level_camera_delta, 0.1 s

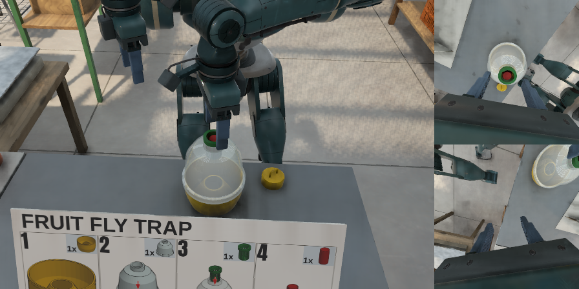R -164 397 632, 0 100 0, 45 0 -89, 58. L 5 444 504, 0 100 0, -26 0 97, 67. Base. Camera 643, 1 69 72, 100 -2 0

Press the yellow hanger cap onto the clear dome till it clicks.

R500500500 L533499512500481500509 B500500500
